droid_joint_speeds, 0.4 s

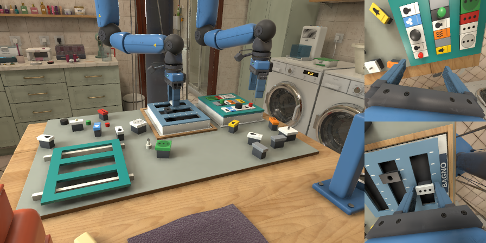R joints -53 -7 101 0 -93 -50, 269 30 68, 1 0 -100, -98 -21 0, 48. L joints 28 -11 114 0 -103 52, 331 350 124, 0 0 -100, -98 17 0, 94. Torso joints 830. Base. Camera 1164 -70 386, -90 14 -41, 14 99 2

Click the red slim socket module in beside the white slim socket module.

[0.00, 0.00, 0.03, 0.00, -0.03, 0.00, 0.39, -0.01, 0.00, 0.00, 0.00, 0.00, 0.00, 0.00, 0.001, 0.000, 0.000, 0.000]
